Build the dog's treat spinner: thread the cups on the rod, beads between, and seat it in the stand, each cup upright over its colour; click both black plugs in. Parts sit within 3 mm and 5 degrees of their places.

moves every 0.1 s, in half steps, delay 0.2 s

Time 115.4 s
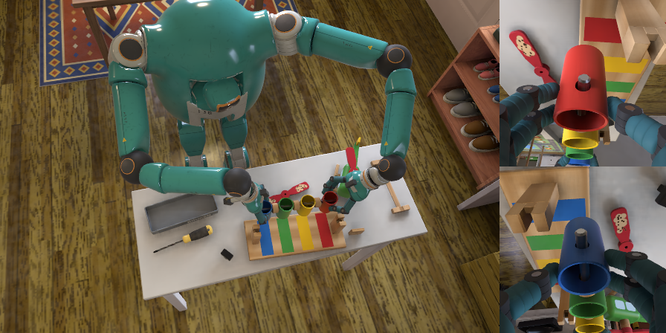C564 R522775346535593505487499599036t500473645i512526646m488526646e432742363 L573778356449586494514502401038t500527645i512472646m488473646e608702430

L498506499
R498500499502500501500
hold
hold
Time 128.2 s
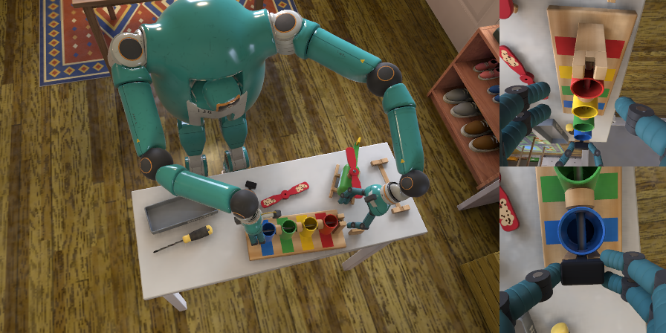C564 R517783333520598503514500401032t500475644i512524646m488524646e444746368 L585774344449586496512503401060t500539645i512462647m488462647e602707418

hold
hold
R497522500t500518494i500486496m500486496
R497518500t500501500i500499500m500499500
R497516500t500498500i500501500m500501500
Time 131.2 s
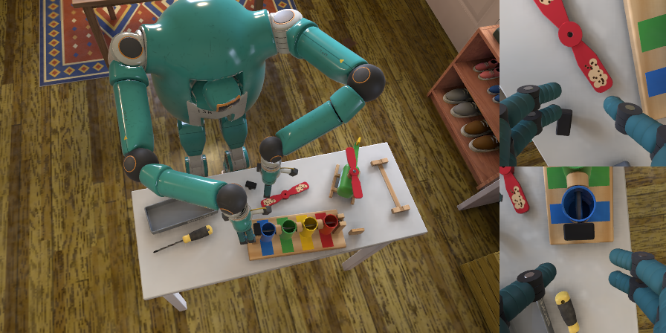C564 R508769331519598504514501401048t500467645i512532647m488532646e435737363 L525793375508600497479499402039t500528646i512473647m488473647e578692399

L467514516500504493500
L483508507500502497500
hold
hold
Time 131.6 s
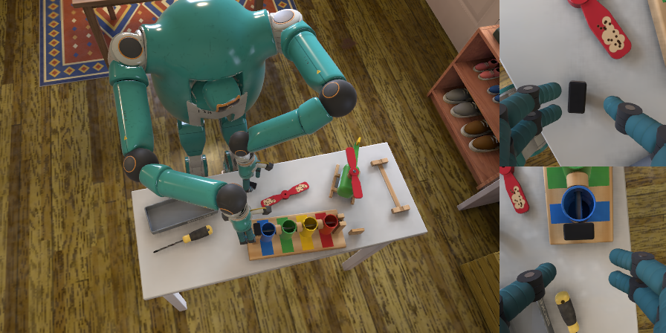C564 R508769331519598504514501401048t500467645i512532647m488532646e435737363 L513797381519598495473501404039t500528646i512472647m488473647e561695391

hold
L502508504500500500500
L503520507t500497500i500503500m500503500
L503532507t500493498i500505499m500505499e490516493
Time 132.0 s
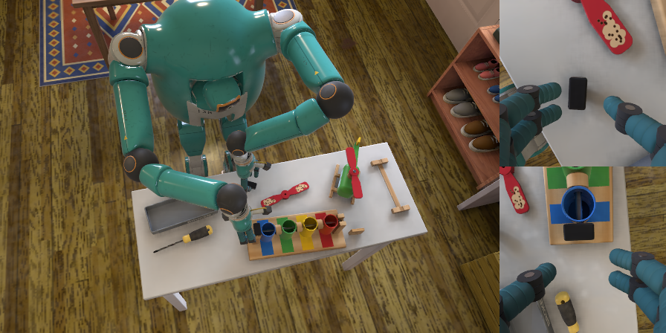C564 R508769331519598504514501401048t500467645i512532647m488532646e435737363 L513798381520598495472500404039t500528646i512472647m488473647e560695391

L504538505498502499500t500497500i500503500m500503500
L503532502t500495500i500505500m500505500
L503522500
L501512498t500496500i500504500m500505500
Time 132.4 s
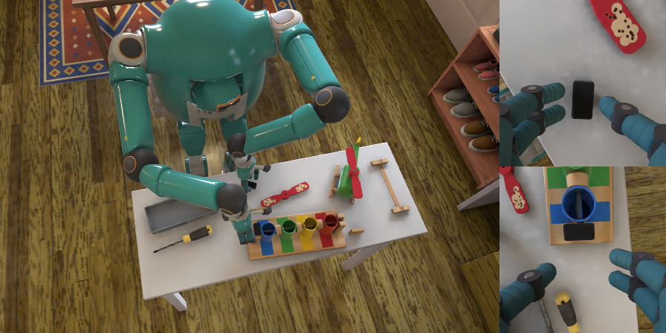C564 R508769331519598504514501401048t500467645i512532647m488532646e435737362 L513805383520598494472500404031t500524645i512476646m488476646e559698389

Lt500496500i500505500m500505500
Lt500496500m500505500
L499500502t500496500i500504500m500505500
Lt500501500i500505500m500501500
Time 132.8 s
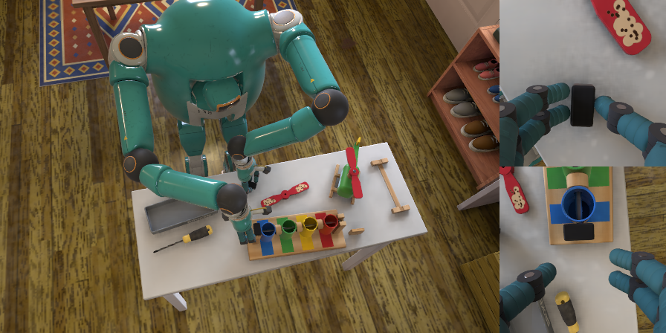C564 R508769331519598504514501401048t500467645i512532647m488532646e435737362 L513807383520598494472500404021t500519645i512481646m488482647e559701389

Lt500493497i500505498m500505498
L500500500t500480491i500514494m500515494
Lt500469483i500522490m500523489
L500498500t500468482i500524489m500525488
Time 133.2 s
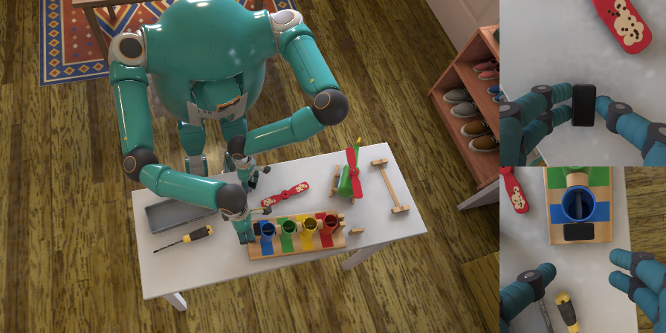C564 R508769331519598504514501401048t500467645i512532647m488532646e435737362 L513807383520598494472500404018t500518645i512484646m488484646e559701389

L501490498m500526488
L505482496502502501500
L520470492502510501500
L540460485502518501500
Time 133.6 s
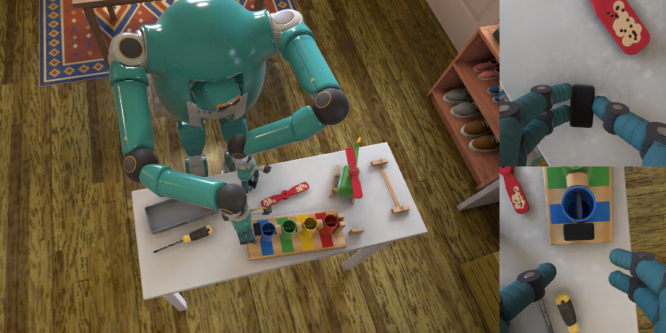C564 R508769331519598504514501401048t500467645i512532647m488532646e435737362 L514806383520598494471500404015t500516644i512484646m488484646e559700389

L563456474502530501500
L583458466502538501500
L594458461502544501500e580460557
L597460461502546501500e578464563
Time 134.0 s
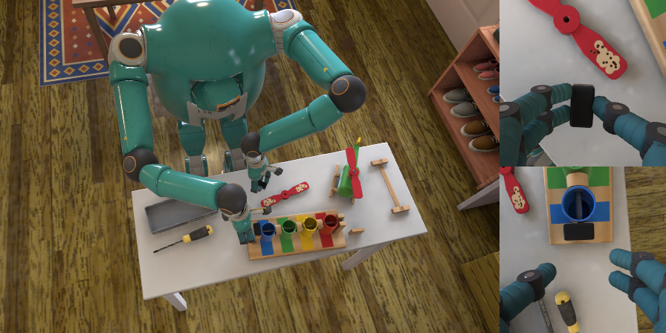C564 R508769331519598504514501401048t500467645i512532647m488532646e435737362 L524797378518598492455501411015t500516644i512484646m488484646e568693394

L598460459502546501500e571470566
L598460459503546500500e568482566
L598458459501546498500e561488566
L598462459500546500500e553492563
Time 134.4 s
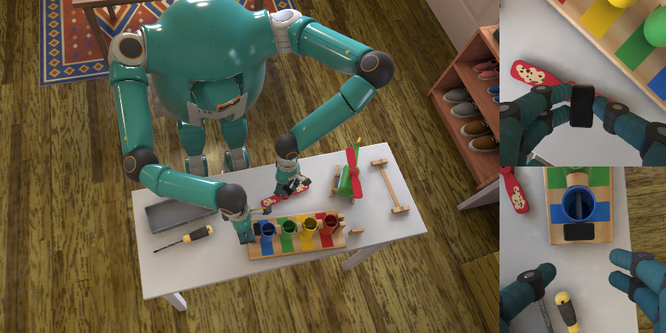C564 R508769331519598504514501401048t500467645i512532647m488532646e435737362 L545788369512598487428500431015t500516644i512484646m488484646e585686407

L598460459500548500500
L597464461498548499500
L591468462497544498500
L582478468500540497500
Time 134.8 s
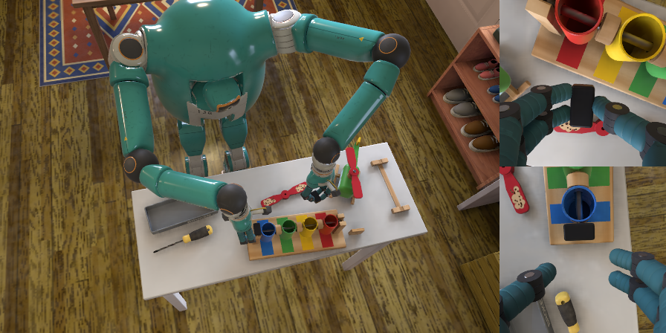C564 R508769331519598504514501401048t500467645i512532647m488532646e435738362 L566780359506598484409499459015t500516644i512484646m488484646e597684421

L562488475500530497500t500470483i500525488
L539494483498520499500
L519498491
hold
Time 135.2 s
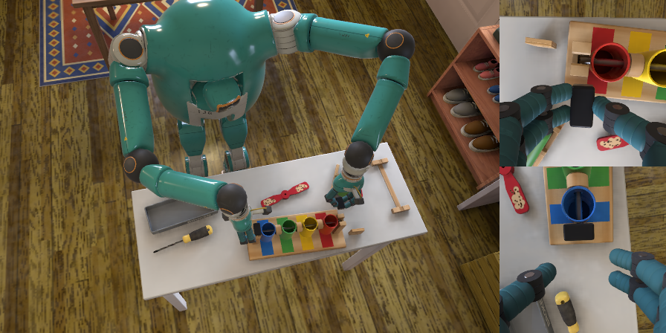C564 R508769331519598504514501401048t500467645i512532647m488532646e435737362 L581776353502598481401499484015t500516644i512484646m488484646e603687428

hold
hold
L500500500
hold
L500502493
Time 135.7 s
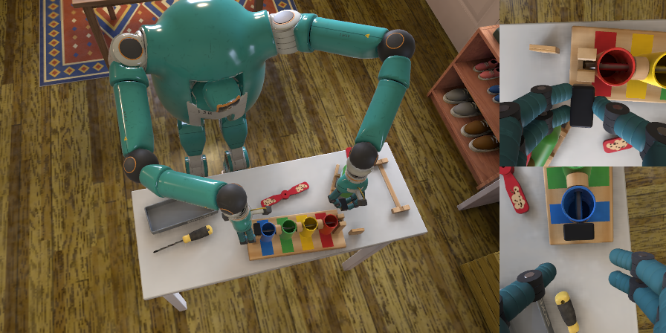C564 R508769331519598504514501401048t500467645i512532647m488532646e435737362 L583776352502598481401499486015t500516644i512484646m488484646e604687428

L500504483500502500500
L501506471
L502508462
L500514466
L500518476e486508478
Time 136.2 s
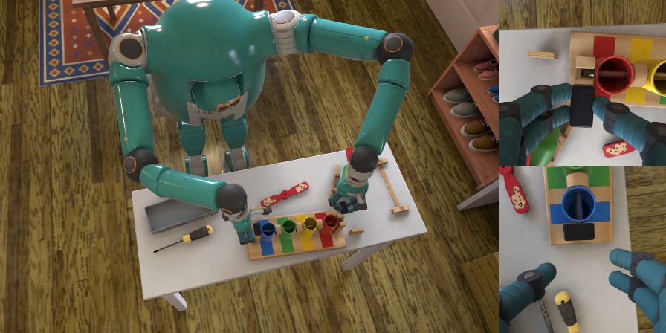C564 R508769331519598504514501401048t500467645i512532647m488532646e435737362 L583776348502598481401499487015t500516644i512484646m488484646e602688425

L502518487498502499500e492504487
L502518497
L500520503500500500500
L500508500
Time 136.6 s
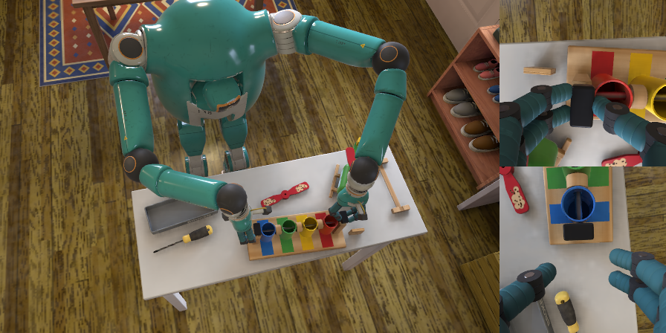C564 R508768330519598503514501401048t500467645i512532647m488532646e435737362 L583779343502598480401499487015t500516644i512484646m488484646e599690420

hold
hold
hold
hold
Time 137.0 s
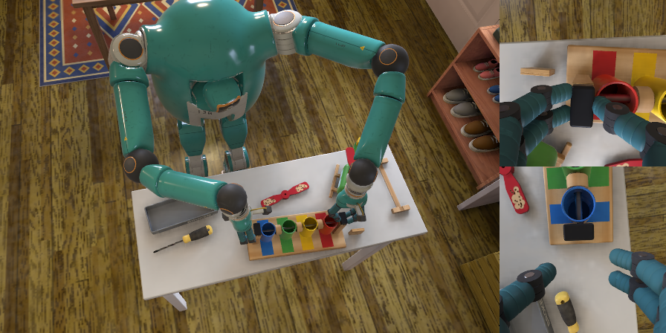C564 R508769331519598504514501401048t500467645i512532647m488532646e435737362 L583782343502598480401499487015t500516644i512484646m488484646e600692420

L500506500
L500512500
L500516500
L500522500
L500528500t500471484m500526487
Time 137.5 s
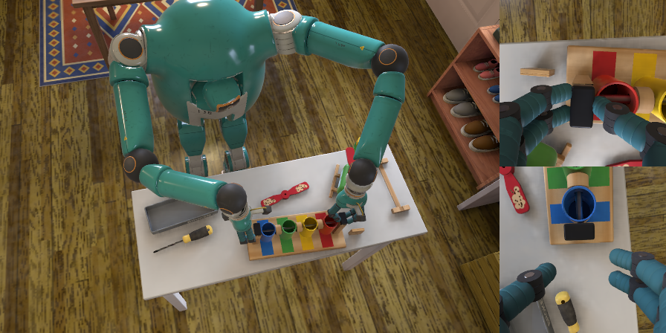C564 R508768331519598504514501401048t500467645i512532647m488532646e435737362 L583783343502598480401499487015t500516644i512484646m488484646e600692419

L502530501t500470483m500525488
L500530503
hold
hold
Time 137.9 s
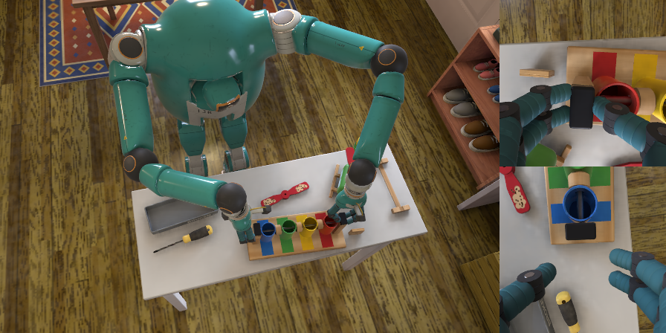C564 R508769331519598504514501401048t500467645i512532647m488532646e435737362 L583783343502598479401500487015t500515644i512484645m488484645e600692419

hold
L500522503t500477489i500519493m500520493
L500518503t500492497i500507498m500507498
L500518503t500501500i500499500m500499500
Lt500502500i500498500m500498500
Lt500503500i500497500m500497500
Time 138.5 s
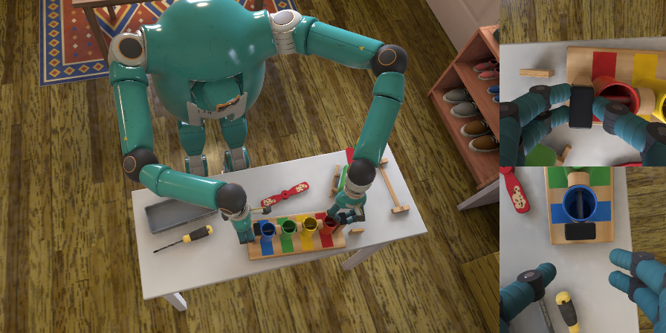C564 R508769331519598504514501401048t500467645i512532647m488532646e435738362 L583783343502598479401500487016t500515644i512483645m488483646e600692419

Lt500503500i500497500m500497500
L502504501
Lt500503501i500499500
Lt500503501
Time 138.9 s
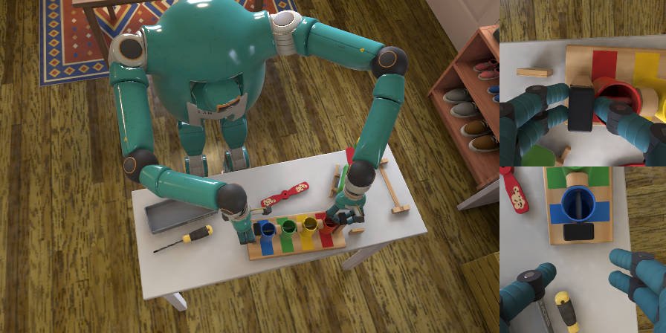C564 R508769331519598504514501401048t500467645i512532647m488532646e435737362 L583785343502598480401499488021t500518643i512480645m488480646e600693419

hold
L500502500
L500492500
L500478503
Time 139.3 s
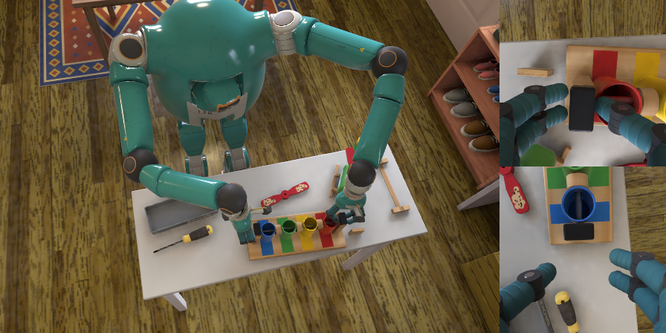C564 R508768331519598504514501401048t500467645i512532647m488532646e435737362 L583785343502598480401499487024t500520644i512479645m488479646e600693419

L503458510t500501500
L505440521t500502501i500498501m500499501
L511432540t500503501m500498501
L514434552i500498501e522466562
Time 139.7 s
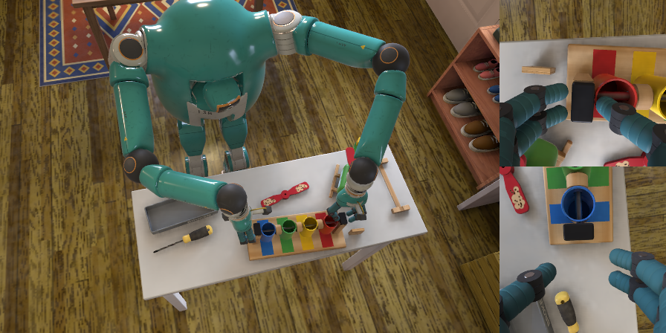C564 R508768331519598504514501401048t500467645i512532647m488532646e435737362 L583780344502598480401499488026t500521644i512479645m488479646e600691421

L512448548e518474554
L507468535502500501500m500499500e512486538
L506488516t500501500i500499500e506494519
L502498504
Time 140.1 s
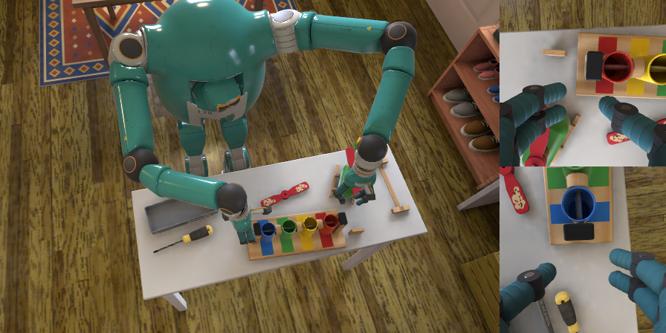C564 R508768331519598504514501401048t500467645i512532647m488532646e435737362 L586766353502598479401500488030t500524645i512477646m488477646e605684433

hold
hold
hold
hold
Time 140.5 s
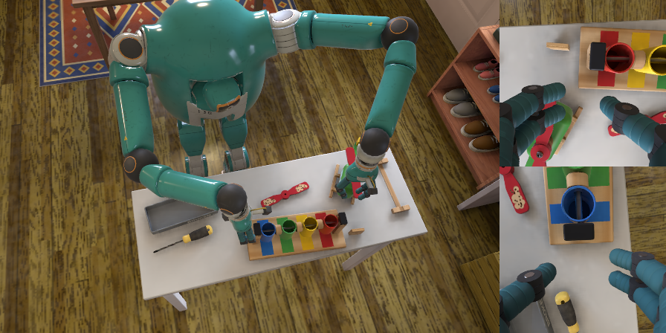C564 R508769331519598504514501401048t500467645i512532647m488532646e435737362 L586764355502598480401499488032t500525645i512476646m488476646e605683436

hold
hold
hold
hold
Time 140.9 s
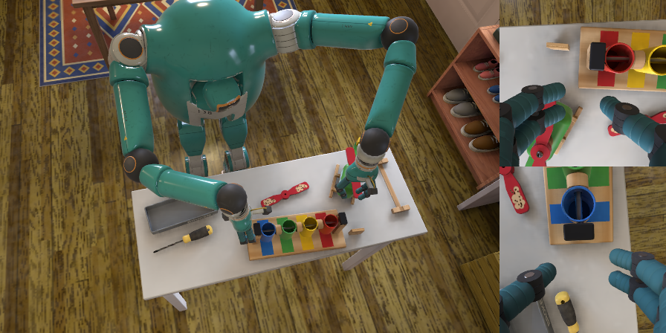C564 R508769331519598504514501401048t500467645i512532647m488532646e435737362 L586764355502598480401499488032t500525645i512476647m488476646e605683436

hold
hold
hold
hold
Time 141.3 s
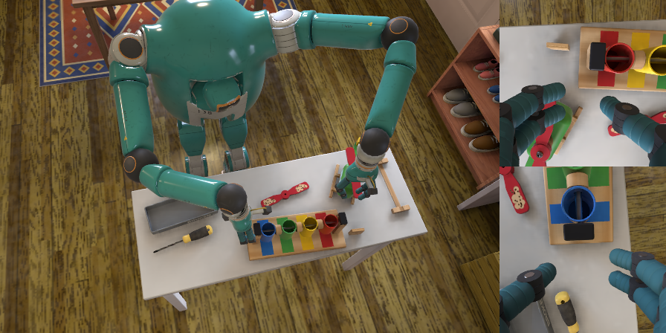C564 R508769331519598504514501401048t500467645i512532647m488532646e435737362 L586764355502598480401499488032t500525645i512476647m488476646e605683436

done
